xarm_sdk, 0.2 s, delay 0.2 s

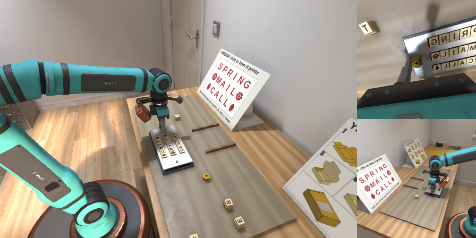R 399 197 879, 0 0 -100, 21 -98 0, 26. Camera 424 -503 1419, 6 81 -58, 100 -9 -2
arm.set_servo_cartesian([399.3, 197.1, 878.8, 179.7, 0.0, 12.1])
arm.set_gripper_position(202)

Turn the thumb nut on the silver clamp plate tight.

arm.set_servo_cartesian([399.2, 197.1, 878.9, 179.7, 0.1, -6.8])
arm.set_gripper_position(117)
